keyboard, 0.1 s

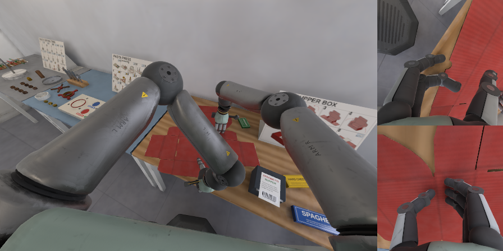R 190 620 531, 0 100 0, -10 0 -100, 19, tips 0 -19 145, 23 17 147, 0 17 147, -23 17 147. L 62 629 208, -12 96 27, -13 -28 95, 59, tips 0 98 131, 23 1 140, 0 22 97, -23 2 140. Base. Camera 640, 0 74 67, 100 0 0

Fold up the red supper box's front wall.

R> z15 L> r1 w3 x1
